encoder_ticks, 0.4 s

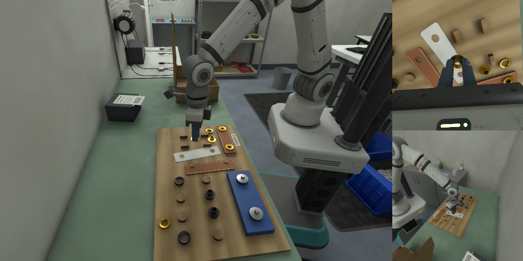R joints -34 26 108 0 46 34, 474 282 73, 0 0 -100, 0 -100 0, 15. Torso joints 410. Camera 396 825 501, 11 -80 -60, -99 -16 3
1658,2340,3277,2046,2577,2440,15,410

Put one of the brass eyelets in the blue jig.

1532,2312,3314,2051,2568,2561,9,410
